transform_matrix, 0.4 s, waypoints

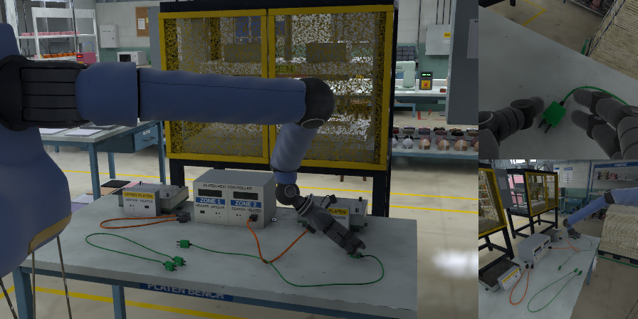R 705 -788 36, 9 -78 -62, -93 -29 23, 35, tips 0 -30 176, 15 28 178, -15 28 178. Base. Camera -834 -930 700, 92 30 -24, 31 -95 -3
matrix: 0.360 -0.929 0.086 0.705 -0.556 -0.288 -0.780 -0.788 0.749 0.233 -0.620 0.036; gripper: 0.035; thumb: 0.000 -0.030 0.176; index: 0.015 0.028 0.178; middle: -0.015 0.028 0.178
base: 0.000 0.000 0.000

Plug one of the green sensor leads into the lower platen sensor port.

matrix: 0.209 -0.968 -0.142 0.707 -0.632 -0.022 -0.775 -0.786 0.747 0.251 -0.616 0.037; index: 0.015 0.029 0.178
